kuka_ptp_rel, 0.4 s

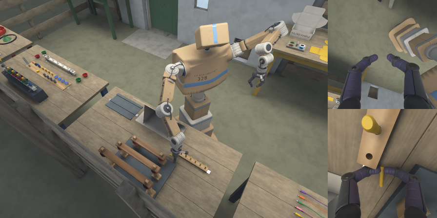R joints 76 40 -113 54 -58 12 149, 413 -438 848, -5 4 -100, 76 -64 -7, 5, tips 0 -11 129, 0 10 129. L joints 145 35 -117 126 -73 38 -127, 307 262 1204, 2 4 -100, -53 -85 -5, 20, tips 0 19 146, 0 -18 147. Torso joints 616. Base. Camera 925 -723 2200, -57 23 -79, 42 91 -4

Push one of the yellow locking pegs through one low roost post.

R: PTP_REL {A1 0.48, A2 0.34, A3 0.17, A4 0.66, A5 -0.49, A6 -0.20, A7 0.12}
R: GRIP(0.0)
L: PTP_REL {A1 -0.02, A2 -0.02, A3 -0.02, A4 -0.06, A5 -0.01, A6 0.00, A7 -0.05}
L: GRIP(20.9)
